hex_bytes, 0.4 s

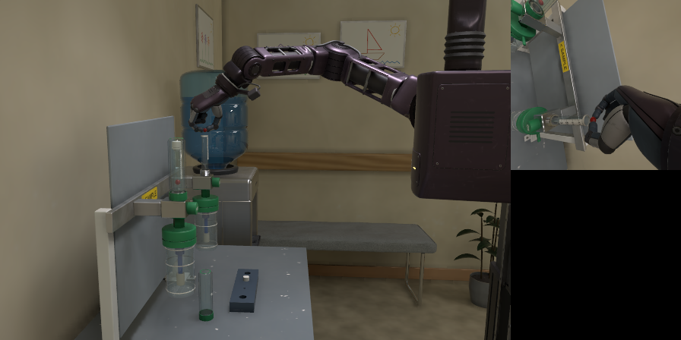R -131 85 1080, -17 91 38, -91 0 -42, 2, tips 15 26 90, 16 45 91, 6 37 57, -9 34 52, -18 33 46. Base. Camera 519, 0 16 99, 100 0 0

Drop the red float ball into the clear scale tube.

807806849800800800FF7800800800800800800800800800800800800800800800800800800
